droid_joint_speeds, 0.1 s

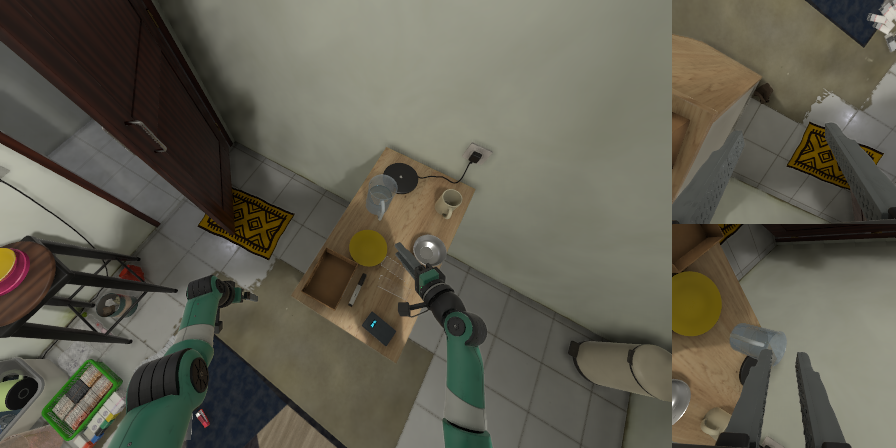R joints 14 -7 99 39 -46 42, 423 -192 1144, 81 26 -53, 50 16 85, 23. L joints 15 34 19 0 -53 -15, 352 294 958, 0 0 -100, 0 100 0, 80. Torso joints 606. Base. Camera 256 -5 1817, 36 -3 -93, -8 -100 0

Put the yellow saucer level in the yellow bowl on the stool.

[0.01, 0.00, -0.01, 0.01, 0.00, -0.01, 0.71, 0.00, 0.08, -0.18, 0.00, 0.11, 0.00, 0.00, -0.038, 0.000, 0.000, 0.00]
